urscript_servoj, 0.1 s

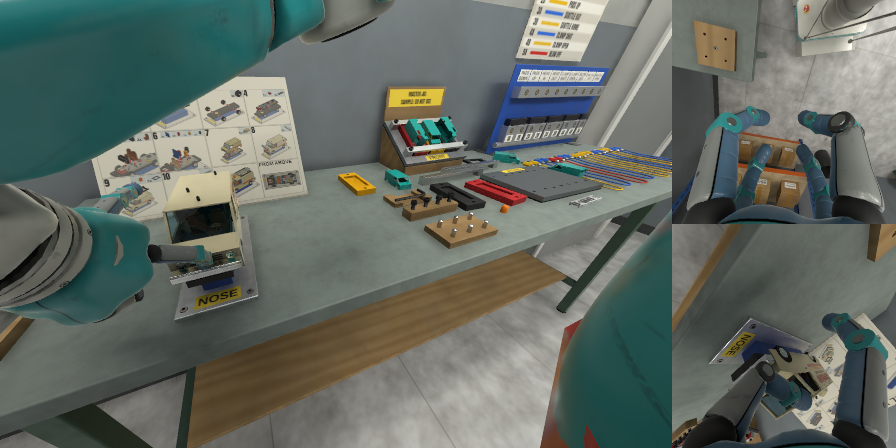R joints 88 13 -95 106 49 -98 133, 414 -17 73, 63 -21 -75, 71 -23 66, 60, tips 0 24 88, 58 0 123, 0 97 107, -53 0 123. L joints 117 81 -105 127 -68 75 -80, 353 279 240, 0 0 -100, -78 -62 0, 44, tips 0 29 123, 29 0 123, 0 -28 123, -29 0 123. Torso joints 485. Base. Head -41 32. Camera 144 -58 250, 64 -55 -53, -65 -76 0
servoj([1.5334, 0.2288, -1.6628, 1.8462, 0.8526, -1.7165, 2.3235]) # right
rq_move(133) # right
set_thumb([0.000, 0.024, 0.088]) # right
set_index([0.058, 0.000, 0.123]) # right
set_middle([0.000, 0.097, 0.107]) # right
set_ring([-0.053, 0.000, 0.123]) # right
servoj([2.0338, 1.4157, -1.8374, 2.2221, -1.1935, 1.3033, -1.4023]) # left
rq_move(166) # left
set_thumb([0.000, 0.029, 0.123]) # left
set_index([0.029, 0.000, 0.123]) # left
set_middle([0.000, -0.028, 0.123]) # left
set_ring([-0.029, 0.000, 0.123]) # left
set_torso([0.485])
set_base([0.000, 0.000, 0.0000])
set_head([-0.7070, 0.5572])

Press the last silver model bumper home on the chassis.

servoj([1.5150, 0.2213, -1.6790, 1.8324, 0.8331, -1.7032, 2.3270]) # right
rq_move(134) # right
set_middle([0.000, 0.098, 0.106]) # right
servoj([2.0326, 1.4124, -1.8375, 2.2179, -1.1926, 1.3031, -1.4038]) # left
set_middle([0.000, -0.029, 0.124]) # left
set_base([0.000, 0.000, -0.0001])
